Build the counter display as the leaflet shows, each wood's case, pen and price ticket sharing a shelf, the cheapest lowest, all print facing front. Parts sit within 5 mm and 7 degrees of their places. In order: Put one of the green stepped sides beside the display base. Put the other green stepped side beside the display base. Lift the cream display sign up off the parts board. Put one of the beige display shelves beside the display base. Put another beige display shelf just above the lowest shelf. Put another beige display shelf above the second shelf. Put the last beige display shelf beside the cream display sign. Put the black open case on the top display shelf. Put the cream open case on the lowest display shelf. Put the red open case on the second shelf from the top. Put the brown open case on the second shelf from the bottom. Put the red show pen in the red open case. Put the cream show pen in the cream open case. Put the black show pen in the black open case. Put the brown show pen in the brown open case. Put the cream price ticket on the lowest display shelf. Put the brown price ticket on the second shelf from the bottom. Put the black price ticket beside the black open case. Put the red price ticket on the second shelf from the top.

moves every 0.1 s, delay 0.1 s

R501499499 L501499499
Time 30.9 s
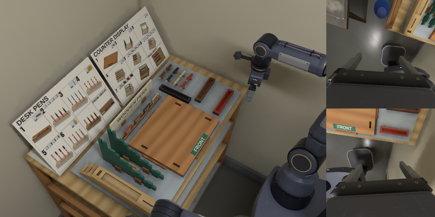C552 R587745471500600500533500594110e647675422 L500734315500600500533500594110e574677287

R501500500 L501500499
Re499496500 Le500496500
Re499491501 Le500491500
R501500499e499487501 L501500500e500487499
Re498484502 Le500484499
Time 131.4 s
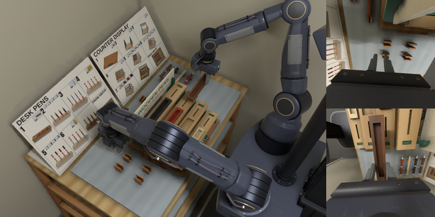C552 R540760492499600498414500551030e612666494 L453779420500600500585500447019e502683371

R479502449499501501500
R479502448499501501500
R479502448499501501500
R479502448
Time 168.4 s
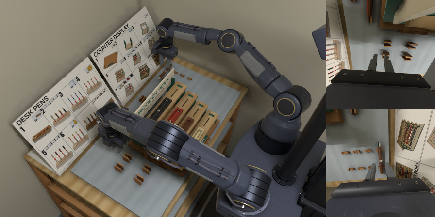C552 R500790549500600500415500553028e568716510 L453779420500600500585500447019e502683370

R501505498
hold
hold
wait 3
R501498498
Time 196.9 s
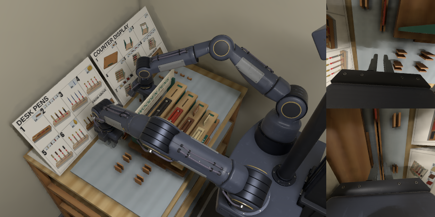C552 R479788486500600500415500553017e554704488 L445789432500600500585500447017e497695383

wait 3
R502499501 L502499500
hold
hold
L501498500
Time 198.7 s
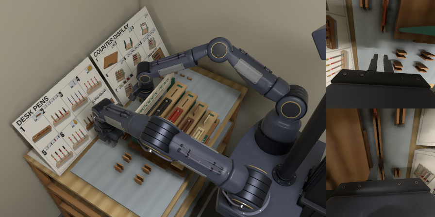C552 R480796486500600500415500553017e553708489 L446789432500600500585500447017e497695383

hold
R501499500500500500483
hold
hold
hold
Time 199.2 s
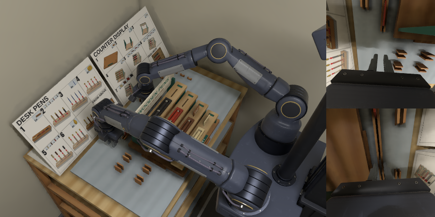C552 R479797486500600500415500553015e552709489 L446789432500600500585500447017e497695383

hold
hold
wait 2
R502489500
R502477500
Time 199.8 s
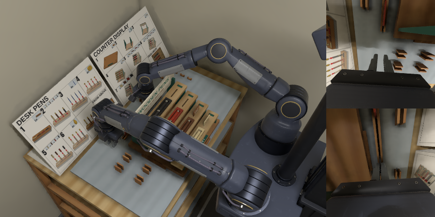C552 R480797486500600500415500553003e552709489 L446789432500600500585500447017e497695383

R501462500
R501453499
R501446500
R501444500 L501498502
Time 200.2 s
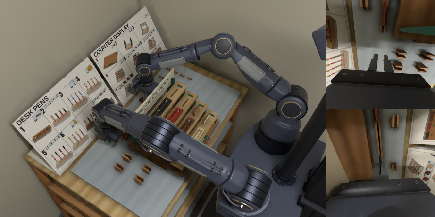C552 R480781486500600500415500553003e555702488 L446789432500600500585500447017e497695383

R501443500 L501493512
R503443500 L501486525
R507443499 L503480539
R512445499499500501500 L507477546
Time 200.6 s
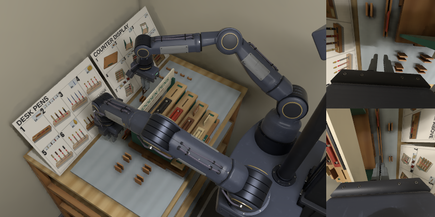C552 R480758486500600500415500553003e558694485 L445785439500600500585500447017e497696386

R521449498498500501500 L522477543
R532454498497500502500 L536481534
R543467496496500502500e544470517 L539499522
R549480495495500503500 L533520513
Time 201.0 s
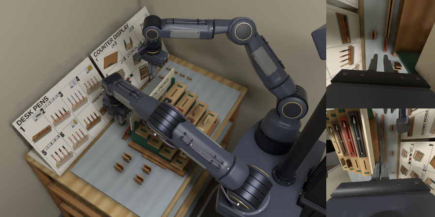C552 R490738485497600497415499553003e568682485 L455777455500600500585500447017e502695396

R548502496494500503500 L519530505
R544521496495500502500 L508527501
R531539497496500501500 L501516499
R517545497
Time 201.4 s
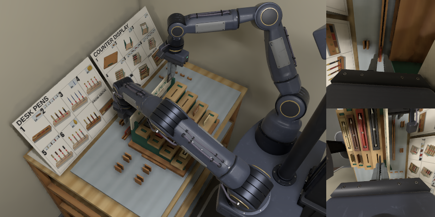C552 R508741484494599490415500553003e588672493 L462788457500600500585500447017e503696399

R508541499
R503530499
R501515499
hold
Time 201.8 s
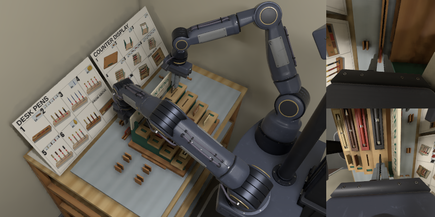C552 R511756484494599489415501553003e589674496 L462789457500600500585500447017e503696399

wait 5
R500499499 L500500499
hold
hold
L501499499
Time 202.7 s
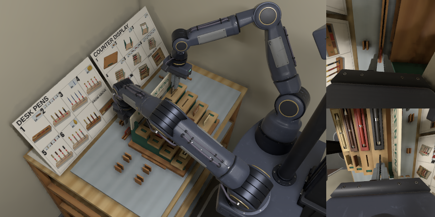C552 R510756484494599489415500553003e589674496 L461789457500600500585500447017e503696399

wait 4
R501503499499500501500 L501509499
R502506499 L502519499
R502508500499500501500 L502522499
R501507500 L501516499
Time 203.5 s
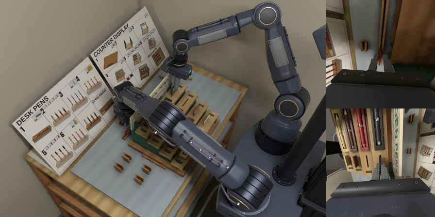C552 R511758484493599488415500553003e589674496 L462794457500600500585500447017e502698399

R502505501 L500509499
R502503501501500500500
R500505499507500496500
R499507496512500492500
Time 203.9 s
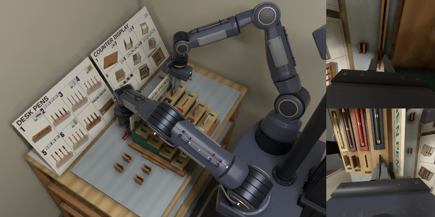C552 R511760484493599489415500553003e589675497 L462797457500600500585500447017e501701400

R498506496511500494500
hold
R501500499501500500500
R502499500
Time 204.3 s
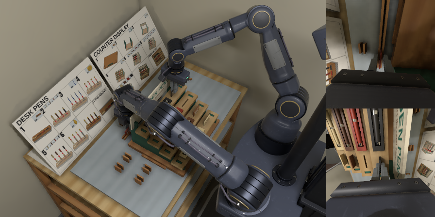C552 R510762483500600500415499553003e583675493 L462797457500600500585500447017e501701400

R501499499500500500511 L501499500500500500483
hold
hold
hold
hold
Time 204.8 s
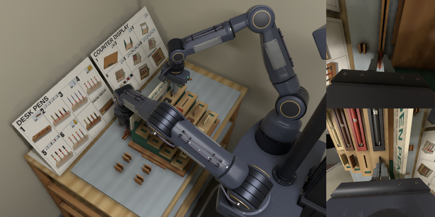C552 R510762483500600500415500553003e583675493 L462797457500600500585500447011e501701400

hold
hold
hold
R501489500 L501489499
R503477500500500500506 L501477499
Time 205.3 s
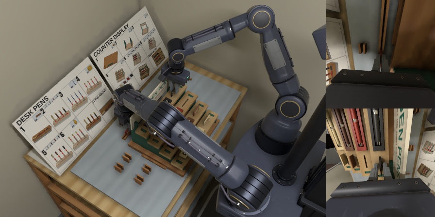C552 R510762483500600500415500553014e583675493 L462797457500600500585500447003e501701400

R509466503 L501461499
R519464507500500500518 L501452499
R532473514 L501445500
R543485519500500499523 L502442500
